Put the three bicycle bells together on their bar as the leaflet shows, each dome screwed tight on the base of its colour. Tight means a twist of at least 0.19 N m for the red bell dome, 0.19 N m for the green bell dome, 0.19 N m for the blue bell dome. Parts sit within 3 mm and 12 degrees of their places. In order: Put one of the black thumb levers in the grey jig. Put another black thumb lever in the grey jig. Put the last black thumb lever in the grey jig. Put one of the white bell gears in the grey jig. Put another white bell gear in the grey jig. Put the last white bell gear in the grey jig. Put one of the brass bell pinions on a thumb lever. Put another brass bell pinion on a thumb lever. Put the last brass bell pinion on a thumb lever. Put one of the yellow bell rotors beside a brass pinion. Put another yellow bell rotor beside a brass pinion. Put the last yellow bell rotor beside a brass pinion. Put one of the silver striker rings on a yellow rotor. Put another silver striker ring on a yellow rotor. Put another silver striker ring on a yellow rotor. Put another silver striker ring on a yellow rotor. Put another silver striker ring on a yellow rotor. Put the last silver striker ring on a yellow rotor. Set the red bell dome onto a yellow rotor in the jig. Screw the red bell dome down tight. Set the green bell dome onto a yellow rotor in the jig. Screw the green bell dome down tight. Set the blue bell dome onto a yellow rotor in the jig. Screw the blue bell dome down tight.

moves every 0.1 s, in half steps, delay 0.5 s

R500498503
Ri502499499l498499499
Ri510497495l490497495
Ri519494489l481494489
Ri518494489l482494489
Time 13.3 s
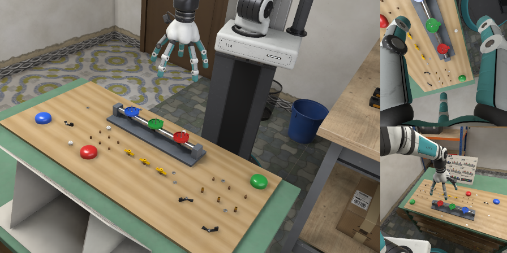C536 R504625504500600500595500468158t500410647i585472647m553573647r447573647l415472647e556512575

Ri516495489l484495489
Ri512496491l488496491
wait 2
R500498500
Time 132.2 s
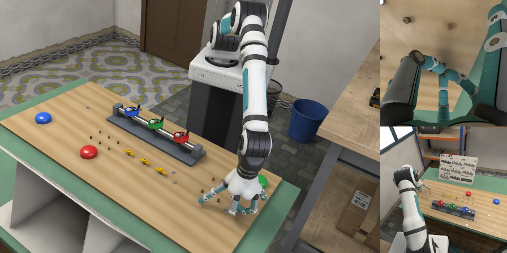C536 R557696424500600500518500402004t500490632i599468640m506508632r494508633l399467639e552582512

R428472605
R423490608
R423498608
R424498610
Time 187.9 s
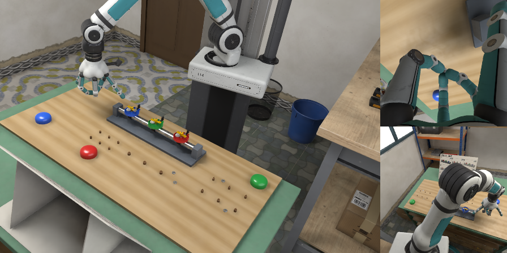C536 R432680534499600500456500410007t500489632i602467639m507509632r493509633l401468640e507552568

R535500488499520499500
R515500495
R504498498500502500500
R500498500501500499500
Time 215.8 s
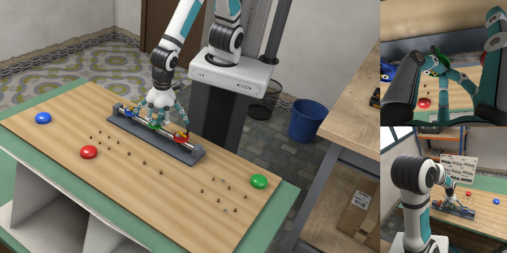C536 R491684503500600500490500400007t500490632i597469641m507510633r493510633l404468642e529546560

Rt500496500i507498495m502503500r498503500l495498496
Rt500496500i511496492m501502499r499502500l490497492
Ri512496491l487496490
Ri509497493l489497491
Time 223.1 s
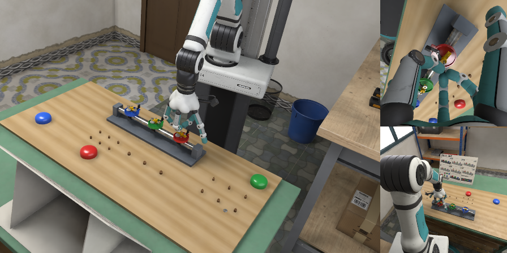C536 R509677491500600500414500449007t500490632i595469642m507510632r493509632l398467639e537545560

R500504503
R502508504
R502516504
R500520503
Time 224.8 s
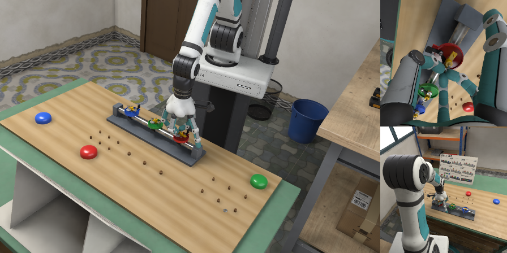C536 R509683492500600500412500452007t500490632i593469643m507510632r493509632l398467639e535546556

R500500506
hold
R496498504
R496498502
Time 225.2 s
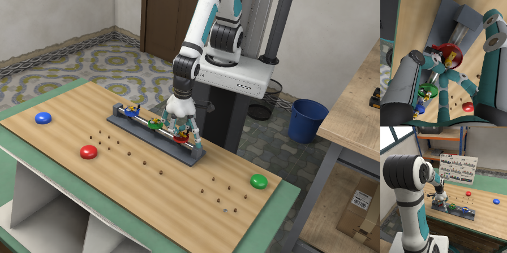C536 R509683492500600500412500452007t500490632i593469643m507510633r493510633l398467639e535546556

hold
R499500501
R501500501
hold
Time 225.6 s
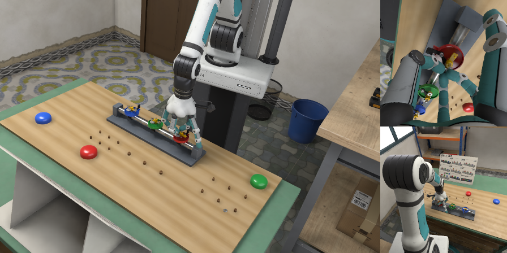C536 R509683492500600500412500452007t500490632i593469643m507510633r493510633l398467639e535546557

hold
hold
R497500500
hold
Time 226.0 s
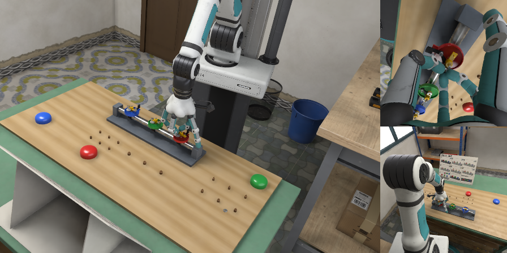C536 R509684492500600500412500452007t500490632i593469643m507510633r493510633l398467639e535546556

R497500500
hold
hold
hold
hold
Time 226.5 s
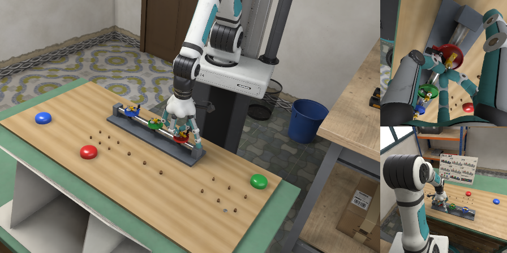C536 R509684492500600500412500452007t500490632i593469643m507510633r493510633l398467639e535546556

Rm498498499r503499499
Rt500501500m499499500r501500500
Rt500499500m500501500r499500500
Rr499501499
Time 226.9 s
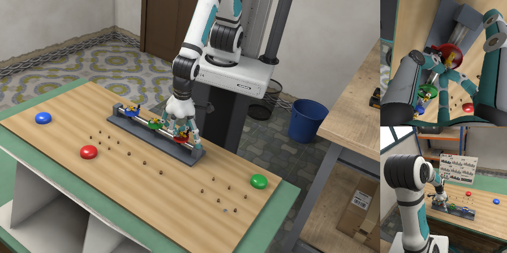C536 R509684491500600500412500452007t500490632i593469643m507510633r493510633l398467639e535547556

Rt500498500m501501500
Rt500496500i509497494m502502500r499502500l495498496
Rt500496500i513496492l493498494
Ri513496491l493498494
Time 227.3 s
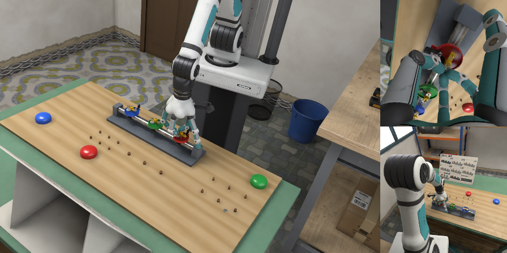C536 R509684491500600500412500452007t500490632i593469643m507510633r493510633l398467639e535547556

R500496503i510497492l493498494
R500488503i507498494l495498495
R500476500i506498495l496498497
R505462491500496500500
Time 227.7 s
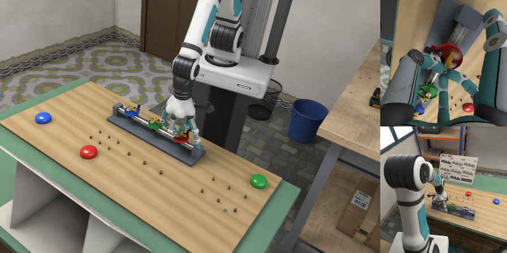C536 R509684491500600500412500452011t500487632i597468640m508511633r492511632l396466637e535547556

R513454477500490500500
R525466455500482500500
R537482436500474500500
R548494414500466500500
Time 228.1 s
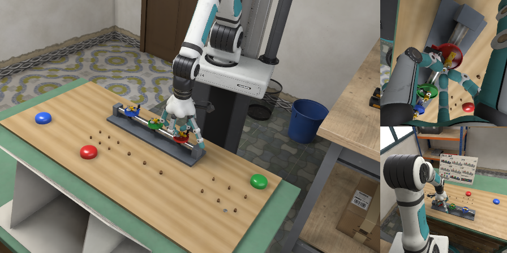C536 R509683491500600500412500452014t500485632i610464631m509512633r491512633l389464631e535546557

R558496398500460500500
R563498392500458500500
R564500391499456499500
R563506390499456499500
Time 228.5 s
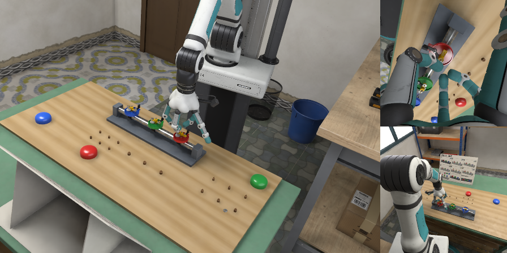C536 R513675484500600500417500444014t500485632i613463629m509512633r491512633l388463629e538546556

R563514390499456499500
R562534391499458499500
R558552398499460499500
R548564414499466499500
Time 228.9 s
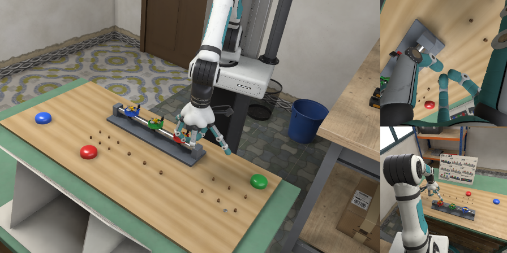C536 R525675462499600501437500422014t500485632i613463629m509512633r491512633l388463629e540553541

R538562432496472499500
R525546455496482499500
R514526475497490500500
R505510491
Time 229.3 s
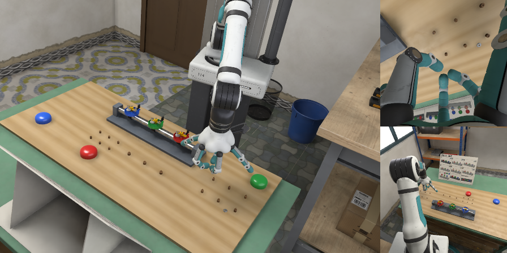C536 R539680438500600501465501406014t500485632i613463629m509512633r491512633l388463629e545568523

R500502500499498499500
hold
hold
R501500501t500498500m501501500r499502500
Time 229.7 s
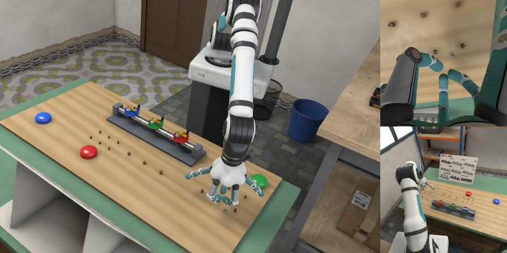C536 R546692424500600501483501402014t500485632i613463629m509512633r491512633l388463629e547580513

R504504501t500496500m502503500r498503500
R510512501t500497500
R513518501
R510524501
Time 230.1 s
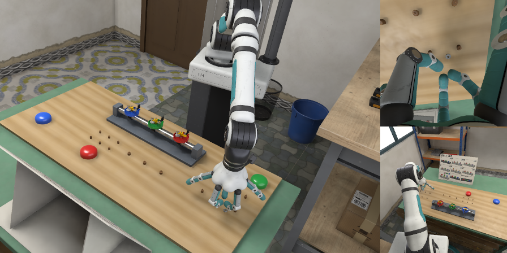C536 R547693424500600500484500401014t500485632i613463629m509512633r491512633l388463629e547580513

R507526501
R503526503
R500522503
R499514501
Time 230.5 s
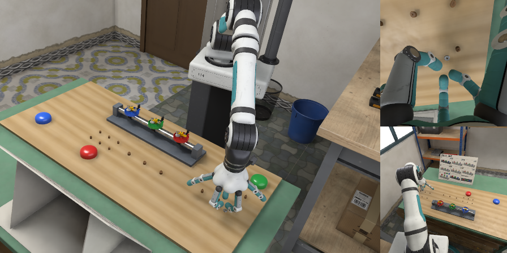C536 R548695424500600500484500401020t500482632i613463629m511515633r490514633l388463629e548582512

R499508501
hold
hold
Rt500502500m499499500r501499500
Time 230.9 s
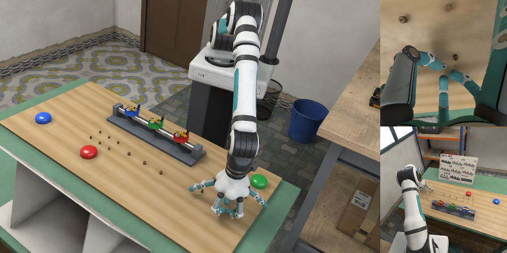C536 R550701423500600500484500401021t500482632i613463629m511515633r489515633l388463629e549585511

Rt500505500m497496500r503496500
hold
Rt500505500m497496500r503496500
Rt500505500m497496500r503496500
Rt500505500m497496500r503496500
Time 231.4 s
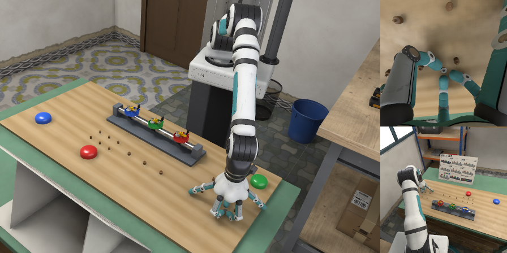C536 R550703423500600500484500401021t500482632i613463629m511515633r489515633l388463629e549586510

Rt500505500m497496500r503496500
Rt500501499m499499499r501499499
Rt500503497i496501503m498497497r502497497l503501503
Rt500503496i494502505m498497496r502497496l506502505
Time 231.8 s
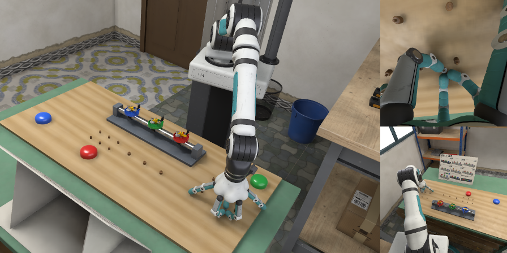C536 R550703423500600500484500401010t500488632i613463629m508511633r492511633l388463629e549586510

Ri494502505l506502505
Ri494502505l506502505
Ri494502505l506502505
hold
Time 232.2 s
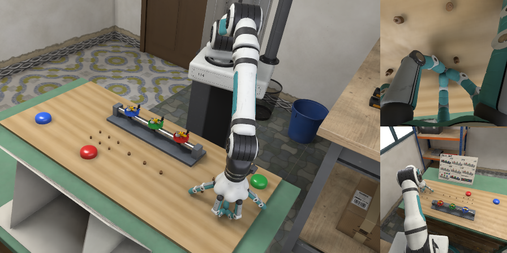C536 R550702423500600500484500401007t500490633i613463629m507510634r493509634l388463629e548586510

Rt500503498i494502505l506502505
R499498501
R499490504
R495476509
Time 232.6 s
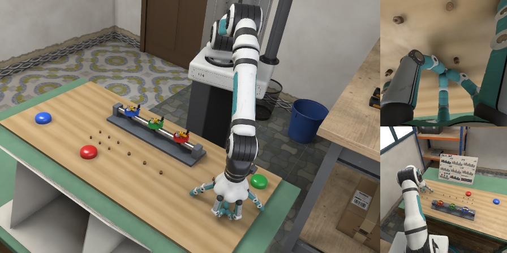C536 R550702423500600500484500401007t500490632i607465634m507510633r493509633l393465634e549586510

R487452523
R476426541i497501502m498498498
R463414567500498500500
R452414589500498500500
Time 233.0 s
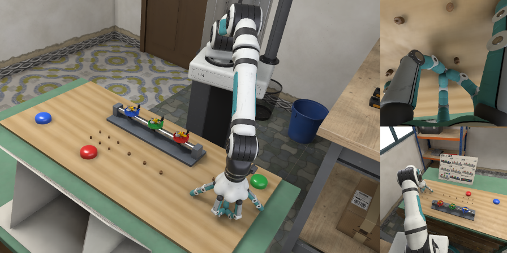C536 R550702423500600501484501401007t500490632i605466636m507510632r493509633l394466636e548585510

R443428605500496500500
R437448616i498500501r503498498
R433472621501496501500
R432490622
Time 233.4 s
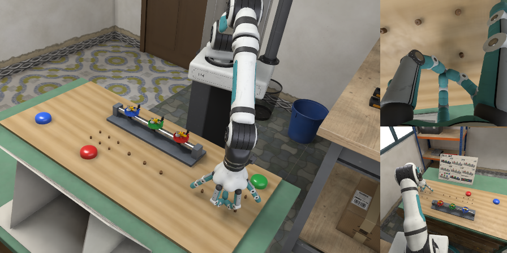C536 R546691430500600500484500401007t500490632i600468640m507510632r493509633l399467639e546572519

R433498621503496500500i498501501
R437498613503496500500
R446498597
R457500580501498501500i498501501
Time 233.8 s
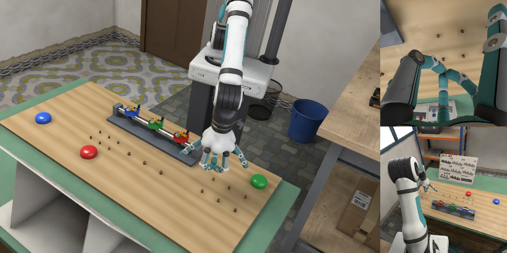C536 R534678452500600499487499401007t500490632i598468641m507510632r493509633l399467639e542555538

R470500557
R482498535
R491498516
hold
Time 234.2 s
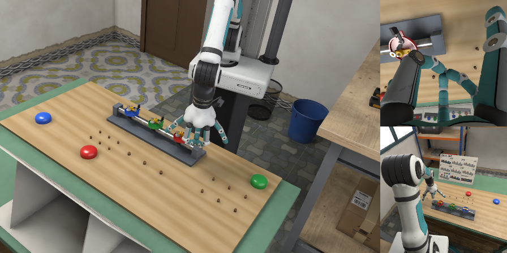C536 R521677477500600499490499401007t500490632i596469642m507510633r493509633l399467639e539547553

hold
hold
R500504503
R499508501
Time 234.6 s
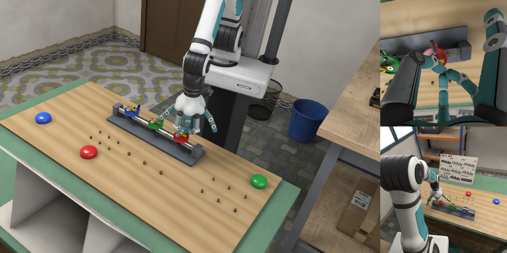C536 R515677487500600500490500400007t500490632i594469643m507510633r493509633l399467639e538545558

R499514501
R499520501
R499518504
R499512501
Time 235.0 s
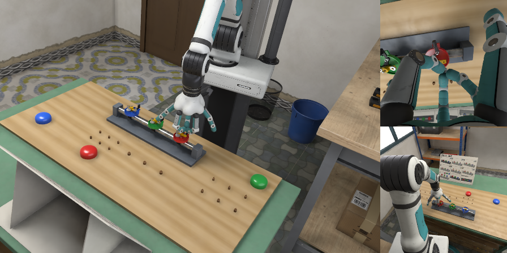C536 R515678487500600500490500400007t500490632i594469643m507510633r493509633l399467639e538545558

R499506501
R500504503
R499502504
R497500503
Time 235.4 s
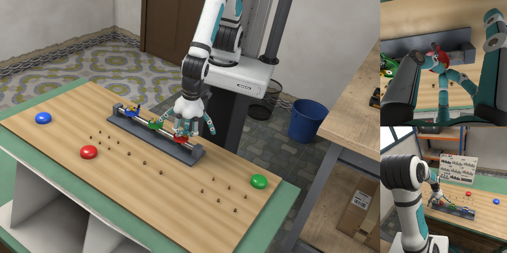C536 R515682487500600500490500400007t500490632i594469643m507510633r493509633l399467639e537546555

hold
R499498501
R500498500
hold
